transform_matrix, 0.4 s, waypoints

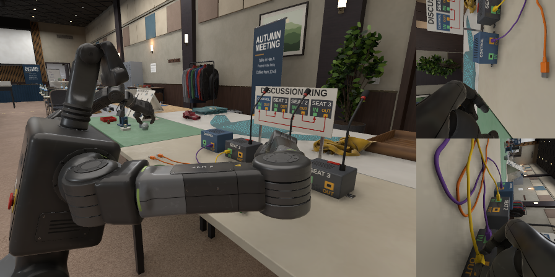R 712 -133 43, 72 9 -69, -5 100 8, 2, tips 16 33 124, 18 56 126, 7 45 63, -10 43 56, -22 42 51. L 465 441 160, 30 60 -75, -90 45 0, 19, tips 15 -23 124, 16 -71 125, 6 -43 74, -10 -40 66, -22 -39 60. Base. Camera 15 -660 365, 58 77 -24, 80 -60 0
right matrix: -0.694 -0.049 0.718 0.712 0.026 0.995 0.093 -0.133 -0.720 0.083 -0.689 0.043; gripper: 0.002; thumb: 0.016 0.033 0.124; index: 0.018 0.056 0.126; middle: 0.007 0.045 0.063; ring: -0.010 0.043 0.056; little: -0.022 0.042 0.051
left matrix: -0.334 -0.895 0.296 0.465 -0.667 0.446 0.597 0.441 -0.666 0.002 -0.746 0.160; gripper: 0.019; thumb: 0.015 -0.023 0.124; index: 0.016 -0.071 0.125; middle: 0.006 -0.043 0.074; ring: -0.010 -0.040 0.066; little: -0.022 -0.039 0.060
base: 0.000 0.000 0.000

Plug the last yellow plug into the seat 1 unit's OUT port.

right matrix: -0.692 -0.047 0.720 0.717 0.027 0.995 0.091 -0.134 -0.721 0.082 -0.688 0.043; gripper: 0.000; thumb: 0.018 0.051 0.117; index: 0.020 0.036 0.117; ring: -0.010 0.042 0.056
left matrix: -0.333 -0.895 0.296 0.465 -0.667 0.446 0.597 0.441 -0.667 0.002 -0.745 0.160; gripper: 0.020; thumb: 0.015 -0.022 0.124; index: 0.015 -0.071 0.125; middle: 0.007 -0.044 0.073; ring: -0.010 -0.040 0.065; little: -0.021 -0.039 0.059
